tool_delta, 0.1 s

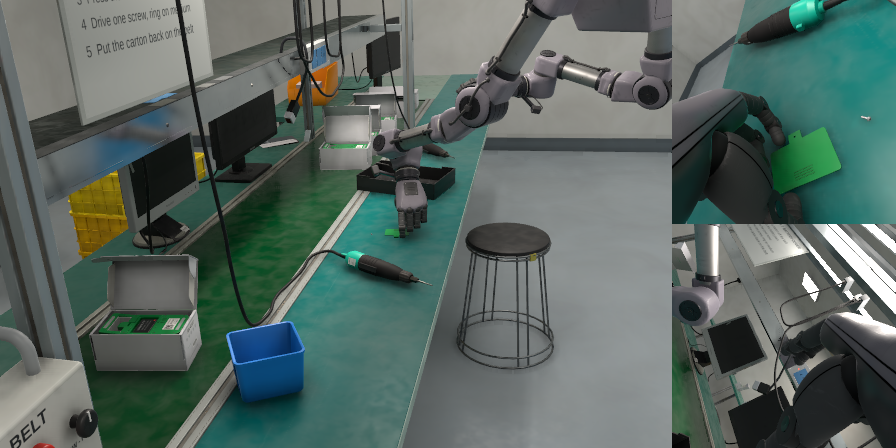R 364 399 1938, -85 50 16, -50 -67 -55, 96, tips 15 -12 123, 26 105 124, 5 106 125, -11 40 66, -27 38 60. L 138 663 1617, 0 100 0, -1 0 100, 30, tips 15 -16 108, 24 -77 109, 5 -43 74, -11 -40 66, -27 -38 60. Base. Camera 660, -2 36 93, 100 6 0

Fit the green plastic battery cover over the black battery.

R500500500t500500500i500500500m500500500r500500500l500500500 L499499502500500500498t501497500i500503501m500500500r500500500l500500500 B500500500
